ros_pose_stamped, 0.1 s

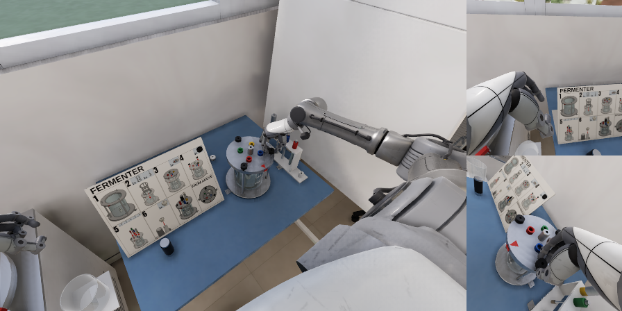R 543 -517 968, -2 -1 -100, 79 62 -2, 18, tips 16 34 134, 27 68 135, 7 68 135, -11 45 61. L 538 202 1123, 12 -56 -82, -98 -20 0, 18, tips 16 -27 122, 18 -75 123, 7 -47 80, -11 -43 71. Base. Head -34 48. Camera 120 -45 1618, 55 -37 -74, -56 -83 0
right_pose: {position: {x: 0.5426, y: -0.5170, z: 0.9677}, orientation: {x: -0.438, y: -0.899, z: 0.009, w: 0.008}}
right_gripper: {position: 0.0182}
right_thumb: {thumb_x: 0.0158, thumb_y: 0.0336, thumb_z: 0.1335}
right_index: {index_x: 0.0267, index_y: 0.0680, index_z: 0.1352}
right_middle: {middle_x: 0.0069, middle_y: 0.0680, middle_z: 0.1346}
right_ring: {ring_x: -0.0109, ring_y: 0.0455, ring_z: 0.0612}
left_pose: {position: {x: 0.5377, y: 0.2024, z: 1.1229}, orientation: {x: 0.741, y: -0.602, z: 0.232, w: 0.187}}
left_gripper: {position: 0.0178}
left_thumb: {thumb_x: 0.0158, thumb_y: -0.0270, thumb_z: 0.1224}
left_index: {index_x: 0.0176, index_y: -0.0748, index_z: 0.1233}
left_middle: {middle_x: 0.0070, middle_y: -0.0472, middle_z: 0.0800}
left_ring: {ring_x: -0.0106, ring_y: -0.0433, ring_z: 0.0712}
base: {forward: 0.0000, left: 0.0000, turn_left: 0.000}
head: {pan: -0.592, tilt: 0.838}

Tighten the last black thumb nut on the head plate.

right_pose: {position: {x: 0.5420, y: -0.5150, z: 0.9676}, orientation: {x: -0.643, y: -0.766, z: 0.004, w: 0.001}}
right_gripper: {position: 0.0034}
right_thumb: {thumb_x: 0.0158, thumb_y: 0.0476, thumb_z: 0.1295}
right_index: {index_x: 0.0246, index_y: 0.0599, index_z: 0.1332}
right_middle: {middle_x: 0.0060, middle_y: 0.0610, middle_z: 0.1316}
right_ring: {ring_x: -0.0109, ring_y: 0.0456, ring_z: 0.0608}
left_pose: {position: {x: 0.5380, y: 0.2023, z: 1.1227}, orientation: {x: 0.740, y: -0.602, z: 0.233, w: 0.187}}
left_gripper: {position: 0.0174}
left_thumb: {thumb_x: 0.0161, thumb_y: -0.0271, thumb_z: 0.1224}
left_index: {index_x: 0.0179, index_y: -0.0746, index_z: 0.1234}
left_middle: {middle_x: 0.0070, middle_y: -0.0472, middle_z: 0.0801}
left_ring: {ring_x: -0.0106, ring_y: -0.0439, ring_z: 0.0711}
head: {pan: -0.591, tilt: 0.838}
